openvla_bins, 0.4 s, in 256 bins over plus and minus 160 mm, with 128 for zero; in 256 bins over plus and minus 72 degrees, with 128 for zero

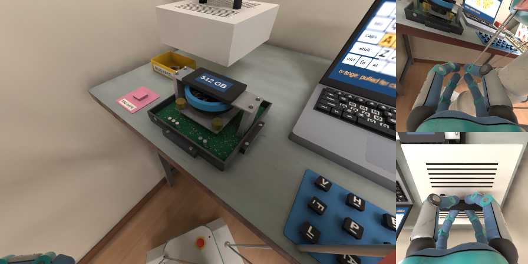R 42 -274 264, 0 63 77, -9 -77 63, 18, tips 0 -16 121, 16 0 121, 0 16 121, -16 0 121. L -127 144 131, 81 -23 53, 41 -42 -81, 13, tips 0 14 123, 13 0 124, 0 -13 124, -13 0 123. Base. Head -21 50. Camera 1065, 0 -64 -77

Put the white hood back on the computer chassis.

122 168 68 128 128 128 7 128 128 128 128 128 128 128 128 128 128 128 128 128 128 128 128 128 128 27 128 128 128 128 128 128 128 128 128 128 128 128 128 128 128 128 128
